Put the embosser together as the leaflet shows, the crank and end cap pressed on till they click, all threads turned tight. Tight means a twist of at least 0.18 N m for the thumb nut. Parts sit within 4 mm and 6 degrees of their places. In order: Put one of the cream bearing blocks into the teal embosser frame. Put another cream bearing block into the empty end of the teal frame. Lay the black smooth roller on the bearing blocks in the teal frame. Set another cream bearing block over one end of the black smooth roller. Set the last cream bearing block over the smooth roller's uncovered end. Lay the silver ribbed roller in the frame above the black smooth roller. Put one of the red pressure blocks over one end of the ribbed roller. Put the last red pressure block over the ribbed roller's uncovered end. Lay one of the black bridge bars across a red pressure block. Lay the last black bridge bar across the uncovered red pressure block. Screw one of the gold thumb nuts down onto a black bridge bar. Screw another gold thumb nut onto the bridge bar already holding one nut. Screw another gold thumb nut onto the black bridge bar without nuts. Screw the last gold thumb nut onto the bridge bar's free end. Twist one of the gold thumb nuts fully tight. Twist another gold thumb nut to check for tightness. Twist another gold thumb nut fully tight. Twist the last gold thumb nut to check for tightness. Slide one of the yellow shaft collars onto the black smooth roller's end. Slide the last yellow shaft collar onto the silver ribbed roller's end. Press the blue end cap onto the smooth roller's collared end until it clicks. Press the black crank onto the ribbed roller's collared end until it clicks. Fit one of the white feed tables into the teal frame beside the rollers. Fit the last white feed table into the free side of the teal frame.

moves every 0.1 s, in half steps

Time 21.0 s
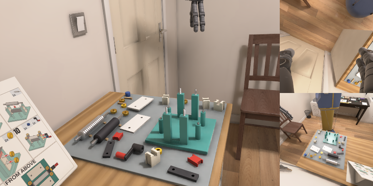C523 R565534547500600500496500400152t500408677i515590678m485590678e665419578

R502496498
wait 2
R504498498
R504498498500502500500
R506498498
R506498498498502502500
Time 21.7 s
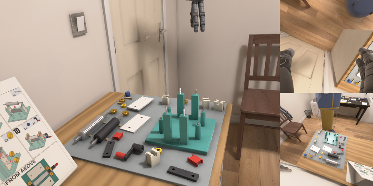C523 R565534547500600499495499400152t500408677i515590678m485590678e666419578

R506498500498502502500
R506498502498504500500
R508500500498504500500
R508500498498504500500e510510506
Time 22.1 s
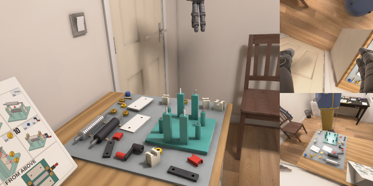C523 R566535547499600498492497400152t500408677i515590678m485590678e668421580

R508500500498506500500e510508506
R508500500496506500500e512512508
R510500500496506502500e516518510
R512502500496506502500e514520510
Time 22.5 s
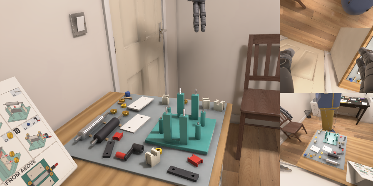C523 R568536548498600495488495401152t500408677i515590678m485590678e671423581

R512502500496506500500
R512504500496506500500
R510504498494508500500
R510504498494508500500e518522512
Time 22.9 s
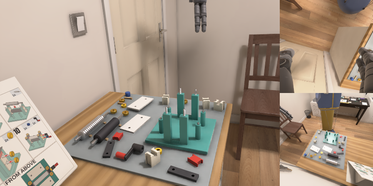C523 R570537548498600490482490402152t500408677i515590678m485590678e674427583

R512504498494508500500e518520510
R512504496494508502500e520526512
R512506496494508500500
R510506496494508500500
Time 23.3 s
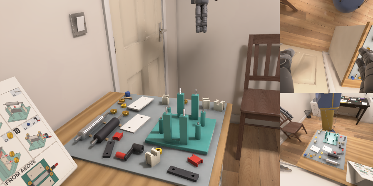C523 R572539548497599486477486404152t500408677i515590678m485590678e678431585

R510508494492508500500
R510508492492508500500
R512510490492508500500
R510510488492508500500
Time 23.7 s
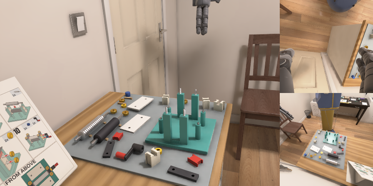C523 R574542546496598480471480407152t500408677i515590678m485590678e682438588

R510510486490508500500
R508510486490510500500
R506510484490510500500
R506512482490508498500e510538512
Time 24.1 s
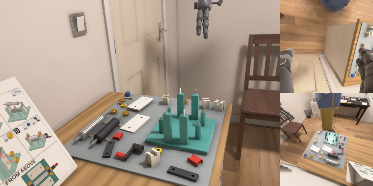C523 R575545543494596473464473411152t500408677i515590678m485590678e686445590

R506512480490506498500e508542512
R504512478490508500500e508542510
R504512476490508498500e506542510
R502512472488506498500e504542510
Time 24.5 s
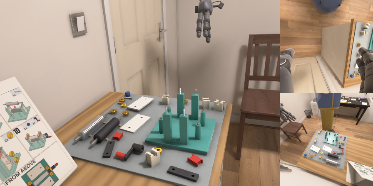C523 R575547539493594467460467415152t500408677i515590678m485590678e687454592

R500512470488506498500e502546510
R500510468488506498500e500544508
R500510468488506498500e498542506
R496510464488506498500e496540506
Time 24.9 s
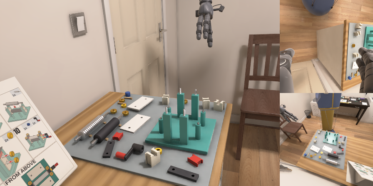C523 R575551532493590458455459421152t500408677i515590678m485590678e687464594

R494510462488506498500e494542506
R496510460488504496500e490542506
R494506460488504496500e488536504
R494506456488504496500e488536504
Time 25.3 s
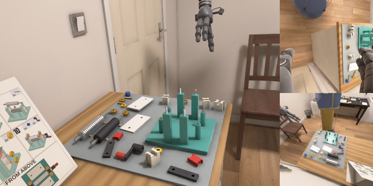C523 R573553525494587451451454426152t500408677i515590678m485590678e685473595

R492504454490502498500e484538502
R490502452490502498500e480538502
R490504450488502496500
R490500450488500496500
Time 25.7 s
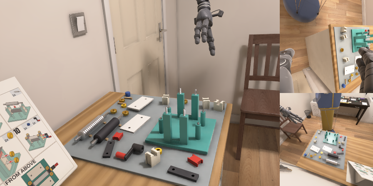C523 R571554514495583444449449430152t500408677i515590678m485590678e680482596

R492500448490500494500
R490498446490500494500
R490498446490498496500e470528498
R490496444490498496500e468522498
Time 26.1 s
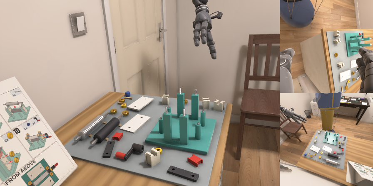C523 R568555503498578438447446434152t500408677i515590678m485590678e673490595

R490492444492498496500e466520496
R492494442494498494500e462522494
R492494442494498494500e460518494
R492494442496498496500e458516494
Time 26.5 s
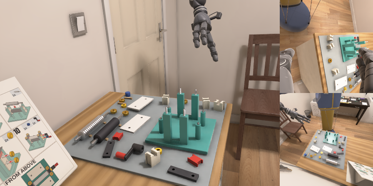C523 R566554491502575434446445436152t500408677i515590678m485590678e663495594

R492494442496498496500e460516492
R494494442498498496500e458510492
R494494442498496496500e454508490
R494492442500496496500e454506488
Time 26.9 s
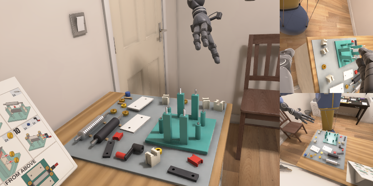C523 R564553479506574433446446436152t500408677i515590678m485590678e653498592

R496494444502498496500e454502488
R498494444502498496500e456498488
R500492446502498496500e458494488
R500492446504496498500e456492486
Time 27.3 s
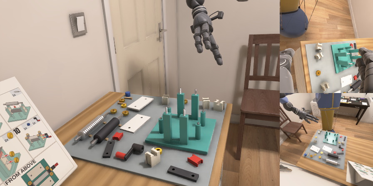C523 R562552466511575434445449434152t500408677i515590678m485590678e642498589

R500492448504496498500e452492484
R500492450504498498500e454486486
R502492452506498498500e454484484
R506492454506498498500e454484484
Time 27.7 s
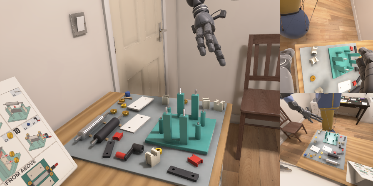C523 R562551455514577438446453430152t500408677i515590678m485590678e630495586

R506490456506498498500e458478484
R504492458508498498500e456474482
R504492462508498498500e460474482
R506492464508498498500e460470484
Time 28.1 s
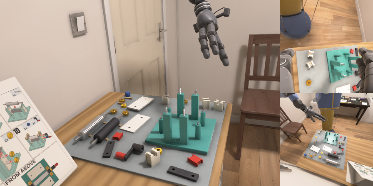C523 R563550448516580442446458427152t500408677i515590678m485590678e620490581

R508490466508498500500e466466484
R508492468510498500500e464464482
R508494470510500500500e468466482
R506492474510500500500e470466478
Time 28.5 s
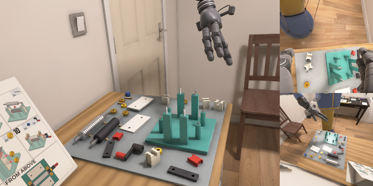C523 R564549441517584448446464424152t500408677i515590678m485590678e611482577

R508492476510498500500e470462478
R508494478512500500500e472460482
R508494482512500502500e476458480
R508494484512500502500e478454480
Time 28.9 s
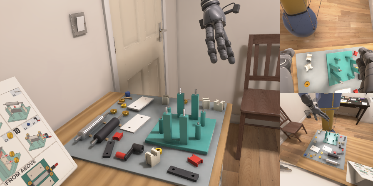C523 R565548437516588456447470421152t500408677i515590678m485590678e604473571

R506494486510500502500e482456480
R506494488510502502500e484460478
R506494490512502502500e482458478
R506494492512502502500e484456478
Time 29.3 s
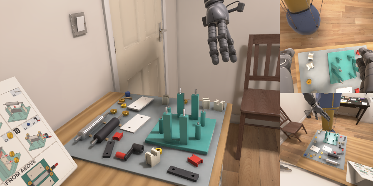C523 R566548436515591462446476419152t500408677i515590678m485590678e599462566

R506494494512502502500e488456482
R504494498512502502500e490458482
R504494498512502502500e490460482
R504494500510504502500e496458482
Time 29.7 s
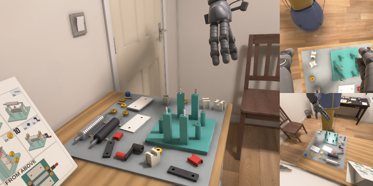C523 R566547436513595471445483419152t500408677i515590678m485590678e595453561

R504494502510504504500e498458482
R504494502512502504500e494460482
R504494504512504502500e496462482
R502494504510504502500e500462484
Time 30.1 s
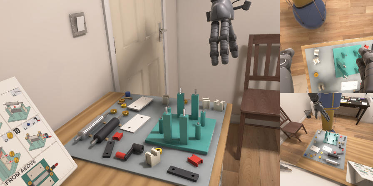C523 R566547437511597478442488419152t500408677i515590678m485590678e594443556

R502494506510504504500e502464486
R502494506510504504500e502466488
R502494508510504504500e502466486
R500492508510504504500e502468486
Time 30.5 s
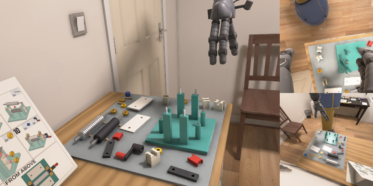C523 R566546439507599485440492420152t500408677i515590678m485590678e594434552

R500492508508502504500e506468486
R502494508508502502500e506470488
R502492508508504502500e504474488
R502492506508504504500e504476490
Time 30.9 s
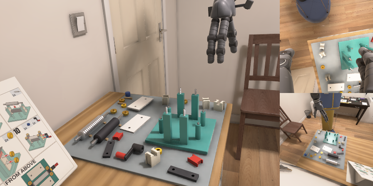C523 R566545442505599490438495421152t500408677i515590678m485590678e594427549

R502494506506504504500e506476490
R500494508506504502500
R500492508506502502500e506480492
R500494506506502502500e506480490
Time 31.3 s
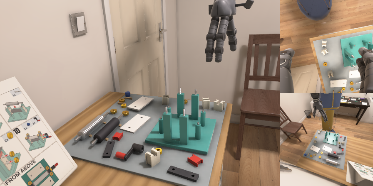C523 R566544444503600494437497423152t500408677i515590678m485590678e595422546

R500494506506504504500e506482492
R502494504
R502492504504502502500e506488496
R500494506504502502500e506486492
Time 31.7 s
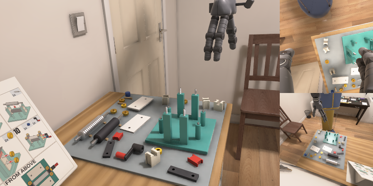C523 R565543445501600497435499424152t500408677i515590678m485590678e596418544

R500494504504502502500
R502496502
R502496500502502502500
R502496500e504494498
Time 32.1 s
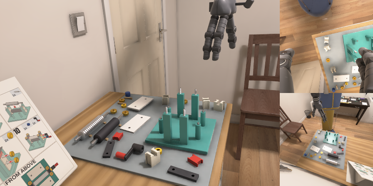C523 R565543447500600499434499425152t500408677i515590678m485590678e597416543

R502496500502500500500
hold
hold
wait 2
R504496496
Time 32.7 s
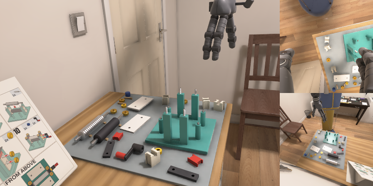C523 R565543447500600500434500425152t500408677i515590678m485590678e597414542

hold
R504496496
hold
hold
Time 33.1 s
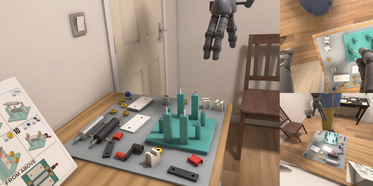C523 R565542447500600500434500425152t500408677i515590678m485590678e597414542

R502508498t500503500i500497500m500497500
R502522498t500512500i500489500m500489500
R502540496i500488500m500488500
R502552496t500510499i500489499m500489499
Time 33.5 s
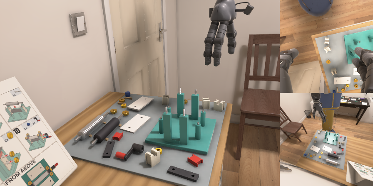C523 R565547447500600500434500425139t500418677i515580679m485580679e594417541

R502558498t500508499i500490499m500490499e472534496
R502558498t500507500i500489500m500489500
R502558496500500502500t500506500i500488500m500488500
R504558496t500506500i500488500m500488500
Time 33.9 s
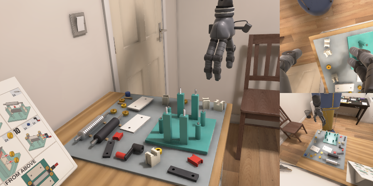C523 R565563446500600500434500425114t500428677i515565678m485565678e587425539

R502558498t500507500i500488500m500488500
R502558498t500508500i500488500m500488500e474572514
R502558498t500509500i500488500m500488500e474580512
R502558498t500509500i500488500m500488500e478560506
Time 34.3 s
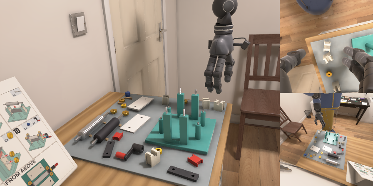C523 R565574446500600500434500425093t500437677i515552678m485552678e580438540

R502558498t500509500i500488500m500488500e480548500
R504552496t500509500i500488500m500488500
R502532496t500509500i500488500m500488500
Rt500511500i500488500m500488500
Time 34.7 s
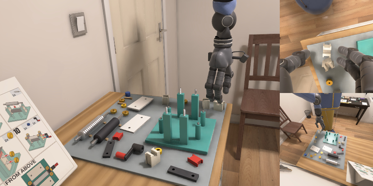C523 R565585446500600500434500425067t500448677i515538678m485538678e576446539

Rt500512500i500495500m500495500
Rt500512500i500496500m500496500
Rt500512500
Rt500503499i500497499m500497499
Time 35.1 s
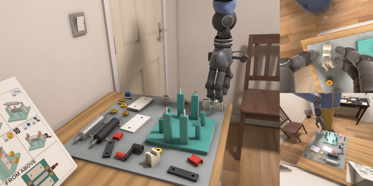C523 R565585446500600500434500425044t500464677i515530678m485530678e576446539

Rt500511497i500489498m500489498
Rt500502500i500499500m500499500
Rt500513497i500493498m500493498
Rt500500501i500505501m500505501
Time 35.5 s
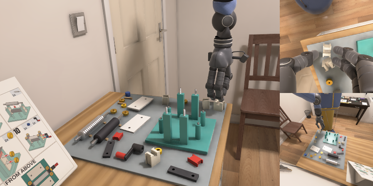C523 R565585446500600500434500425029t500473675i515524677m485524677e576446539

Rt500499501
hold
hold
hold
R502516498t500504500i500496500m500496500e498534512
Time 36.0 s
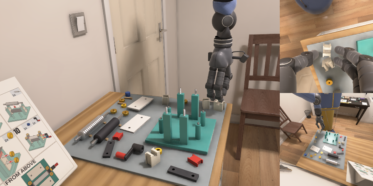C523 R565585446500600500434500425037t500469676i515529678m485529678e576446539

R502532498502500502500e490564514
R500538498t500504500i500495500m500495500e490560512
R500532498t500504500i500496500m500496500
R502518498t500504500i500496500m500496500
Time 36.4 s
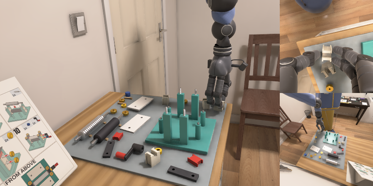C523 R565593446500600501434500425027t500474676i515524678m485524678e573457540

Rt500504500i500496500m500496500
Rt500504500i500496500m500496500
Rt500504500i500496500m500495500
Rt500499500i500499500m500499500
